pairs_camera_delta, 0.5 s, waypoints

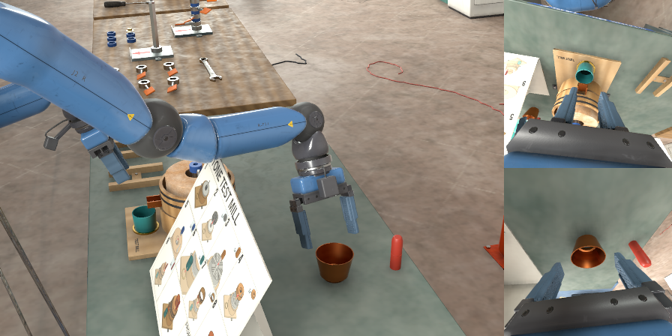R 150 128 1263, 22 97 9, 90 -24 37, 94. L -277 6 1386, 40 77 50, -20 -45 87, 40. Base. Camera 805, -4 -88 -47

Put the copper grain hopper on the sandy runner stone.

R: position x=+9 y=+38 z=+4 rotation rx=+0.5 ry=-0.1 rz=+0.1 | L: rotation rx=+0.0 ry=+0.1 rz=-0.1 | base forward=+0 left=+0 turn_left=+0.0
